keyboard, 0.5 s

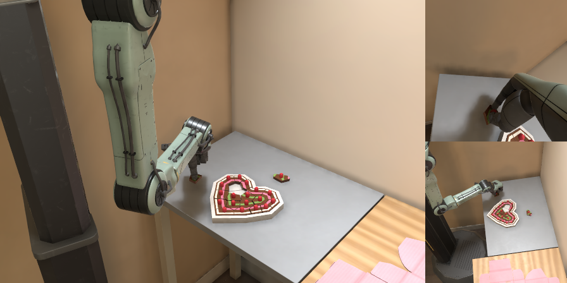R -92 858 1221, 0 100 0, -4 0 100, 0, tips 19 42 148, 22 69 150, 8 53 81, -13 48 73. Camera 1719, -2 52 86, 100 4 0

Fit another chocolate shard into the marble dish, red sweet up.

> d69 r17 s16 e24 x1 middle 0 1 -4 ring -1 2 -3
